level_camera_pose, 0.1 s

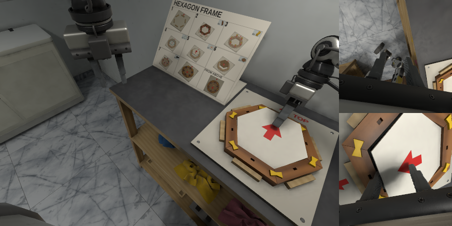R 343 380 314, -24 94 -26, -65 -35 -67, 55. L -137 232 317, 0 100 0, 96 0 27, 38. Base. Camera 444, 0 75 67, 100 0 0
R586595328476594474435465433055 L466558329500600500596500527038 B500500500

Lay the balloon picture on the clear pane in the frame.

R586596329476594475435465433055
